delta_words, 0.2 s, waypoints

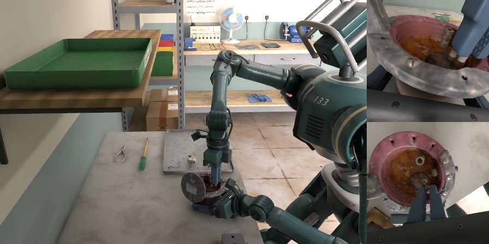R 102 604 933, 0 100 -1, 46 1 89, 8. L 71 679 926, -73 29 61, 64 -2 77, 99. Base. Camera 703, 0 39 92, 100 1 0

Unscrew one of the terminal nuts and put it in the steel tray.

R away 2 ccw 22 close 8 L right 0 close 10
